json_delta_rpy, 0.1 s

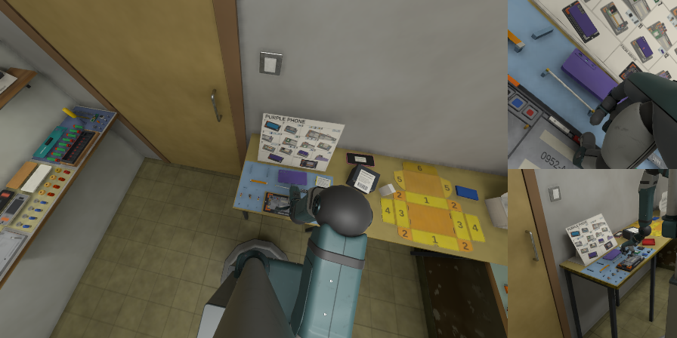R 79 494 25, 1 5 -100, 5 100 5, 5, tips 18 32 106, 18 62 108, 7 43 74. Base. Head 100 66. Camera -71 232 908, -7 40 -91, 98 18 0

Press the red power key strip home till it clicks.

{"arm": {"position": {"x": 0.4, "y": 0.2, "z": 0.4}, "rotation": {"roll": 0.4, "pitch": -0.1, "yaw": 0.0}}}
